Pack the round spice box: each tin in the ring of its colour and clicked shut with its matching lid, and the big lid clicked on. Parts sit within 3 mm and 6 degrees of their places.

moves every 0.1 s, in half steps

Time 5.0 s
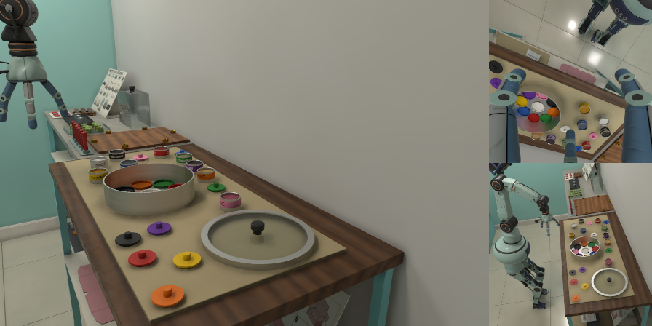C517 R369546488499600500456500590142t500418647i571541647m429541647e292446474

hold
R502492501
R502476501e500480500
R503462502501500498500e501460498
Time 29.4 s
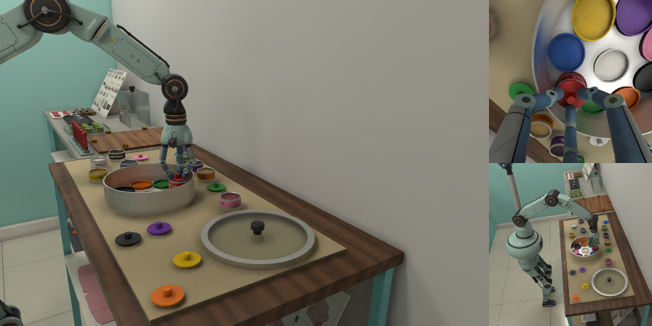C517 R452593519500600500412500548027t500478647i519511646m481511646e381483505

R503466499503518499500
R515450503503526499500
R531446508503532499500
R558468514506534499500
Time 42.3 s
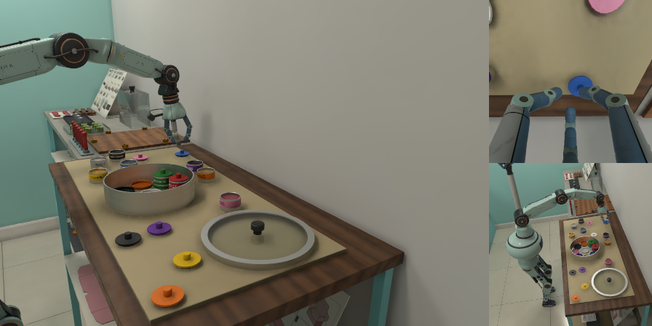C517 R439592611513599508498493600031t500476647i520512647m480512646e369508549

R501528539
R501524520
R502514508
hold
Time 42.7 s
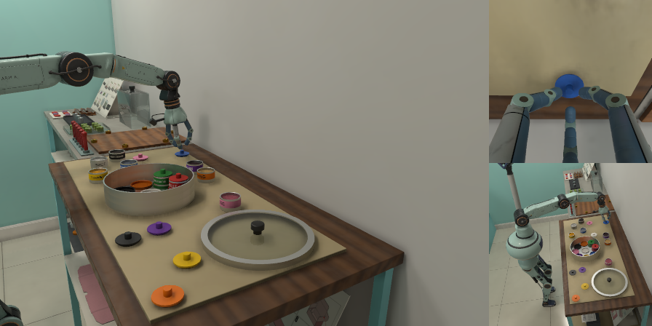C517 R439597617514599508496492600031t500476647i520512647m480512646e369520552

hold
R500500500501500498500
hold
hold
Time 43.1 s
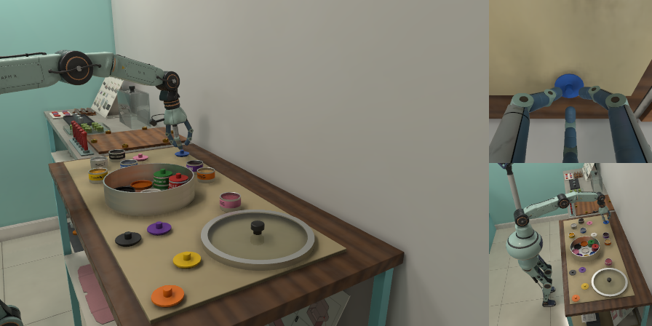C517 R439597617515599509496492600031t500476647i520512647m480512646e369518552

hold
R504514498t500505500i496497500m504498500
R505528496
R504530498t500505500i495498500m504498500
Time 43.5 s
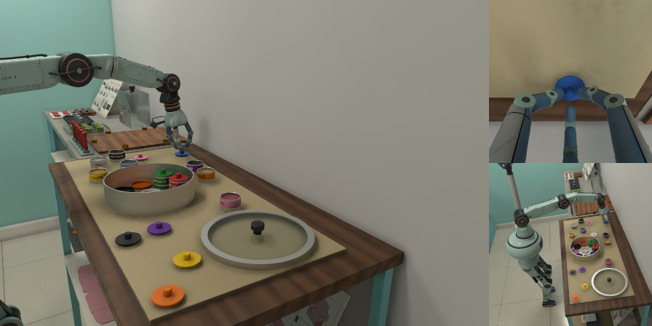C517 R440600617515599509496492600025t500480647i518510647m482510647e369521551

R501518498t500505500i495498500m504498500
R500510500t500505500i495498500m504498500
Rt500505500i495497500m504498500
Rt500505500i495497500m504497500
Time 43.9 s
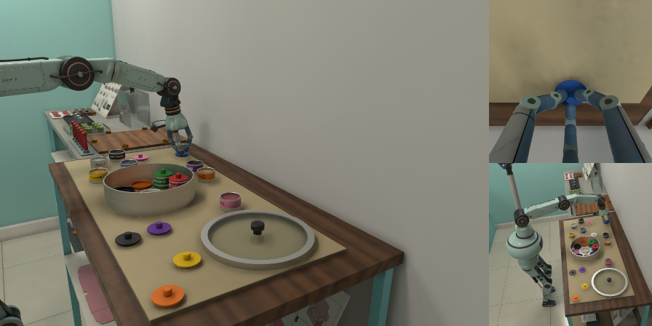C517 R440602616515599509496492600014t500486647i513508647m486508647e370523552

Rt500501500i500499500m504497500
Rt500503498i496497497m503498498
R500502500t500508496i489494494m509495495
Rt500513493i484491490m514492491
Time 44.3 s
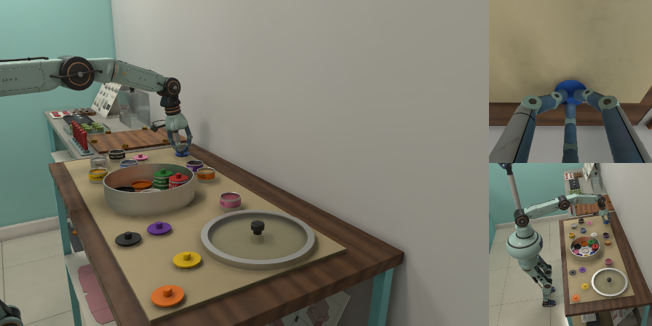C517 R440603616515599509496492600011t500487647i512507647m488507647e370522552

Rt500510495i487493493m511494493
hold
Ri488493494m511494494
hold
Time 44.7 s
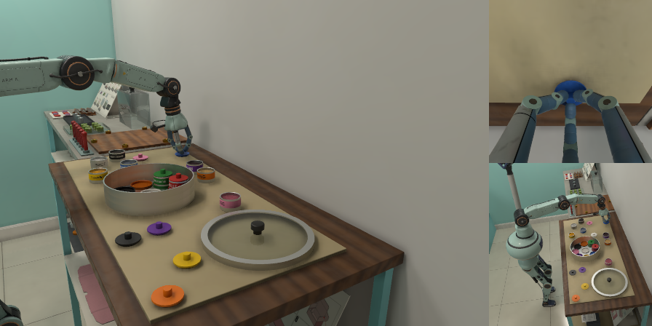C517 R440603616515598509496492600010t500488646i511507647m488507646e370522552

hold
R498480496t500510495i487492492m512493493
R496460492m513493493
R484442480i486491491m514492492
